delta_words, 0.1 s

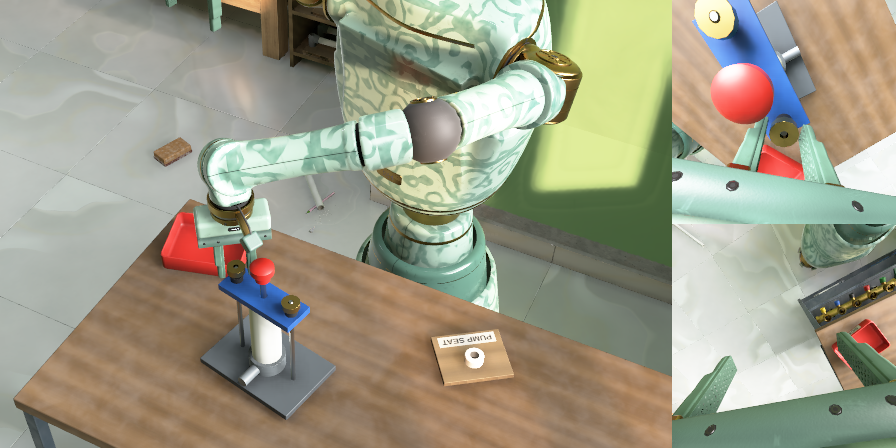R -256 1059 1627, 0 100 0, 74 0 -67, 110. L -147 1183 1099, -1 100 -1, -98 -1 -19, 35. Base. Camera 1394, 1 70 71, 100 -1 0

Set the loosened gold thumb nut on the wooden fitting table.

R right 0 L left 1 cw 27 B500500500
